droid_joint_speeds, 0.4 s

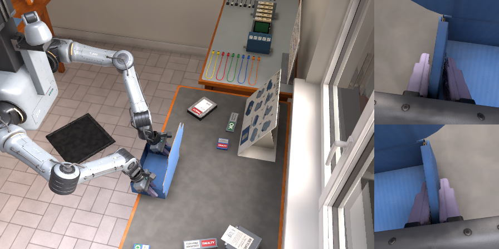R joints 81 29 -112 89 -47 -34 -33, 601 -161 785, 52 -3 -86, -6 -100 0, 13. L joints 86 8 -122 74 -54 -27 -29, 620 87 781, 51 13 -85, -7 -98 -19, 24. Torso joints 383. Base. Camera 910 -1065 2310, -11 66 -74, 99 17 0

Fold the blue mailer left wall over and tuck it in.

[0.00, 0.00, 0.00, 0.00, 0.00, 0.00, 0.00, 1.00, -0.02, -0.01, 0.00, -0.04, 0.02, 0.01, -0.01, 0.52, -0.001, 0.000, 0.000, 0.000]
